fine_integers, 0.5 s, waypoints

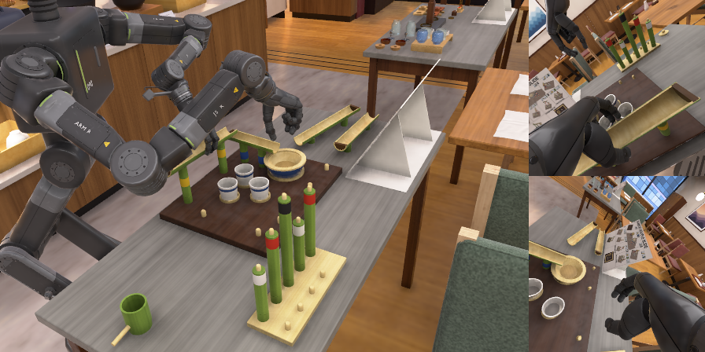R 561 -130 269, 0 0 -100, 78 63 0, 37, tips 15 21 125, 24 73 126, 6 73 125, -10 40 66, -21 39 60. L 322 8 161, -4 -8 -100, -86 52 -1, 55, tips 15 -12 124, 24 -81 125, 6 -81 125, -10 -41 62, -21 -39 56. Base. Camera 566 -1156 801, -5 84 -54, 100 1 -6
56127,-13018,26935,13531,28313,-19,3725,1460,2051,12464,2400,7294,12584,611,7259,12544,-981,4023,6594,-2101,3934,5952,32165,830,16062,15087,-26721,792,5458,1514,-1178,12421,2358,-8139,12523,647,-8132,12537,-955,-4089,6230,-2132,-3939,5644,0,0,0

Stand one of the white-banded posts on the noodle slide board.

56118,-13047,26942,13530,28310,-33,3735,1471,2038,12465,2403,7299,12582,609,7265,12541,-987,4035,6608,-2072,3931,5953,38993,4039,21653,14497,-27287,550,5971,1519,-935,12418,2356,-8395,12517,645,-8412,12535,-955,-4026,6476,-2148,-3909,5872,-6,27,2
